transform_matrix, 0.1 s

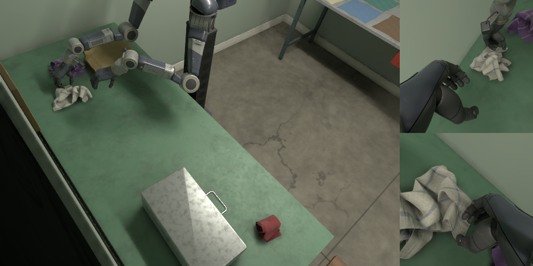R 681 -197 825, 0 0 -100, 100 0 0, 31, tips 15 24 125, 21 70 125, 4 70 125, -13 70 122, -28 72 110. L 562 45 961, 17 -12 -98, -81 55 -21, 50, tips 15 -14 124, 21 -79 125, 4 -79 125, -13 -80 121, -28 -82 109. Base. Camera 937 1108 2041, -43 -40 -80, -77 63 10
right matrix: -0.004 1.000 -0.004 0.681 1.000 0.004 0.000 -0.197 0.000 -0.004 -1.000 0.825; gripper: 0.031; thumb: 0.015 0.024 0.125; index: 0.021 0.070 0.125; middle: 0.004 0.070 0.125; ring: -0.013 0.070 0.122; little: -0.028 0.072 0.110
left matrix: -0.567 -0.806 0.169 0.562 -0.823 0.554 -0.121 0.045 0.003 -0.208 -0.978 0.961; gripper: 0.050; thumb: 0.015 -0.014 0.124; index: 0.021 -0.079 0.125; middle: 0.004 -0.079 0.125; ring: -0.013 -0.080 0.121; little: -0.028 -0.082 0.109
base: 0.000 0.000 0.000

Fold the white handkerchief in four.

right matrix: -0.004 1.000 -0.003 0.681 1.000 0.004 0.000 -0.197 0.000 -0.003 -1.000 0.823; gripper: 0.032; thumb: 0.015 0.023 0.125; ring: -0.013 0.071 0.122; little: -0.028 0.073 0.110
left matrix: -0.567 -0.806 0.169 0.562 -0.823 0.554 -0.120 0.045 0.003 -0.207 -0.978 0.961; ring: -0.013 -0.079 0.121; little: -0.028 -0.081 0.109
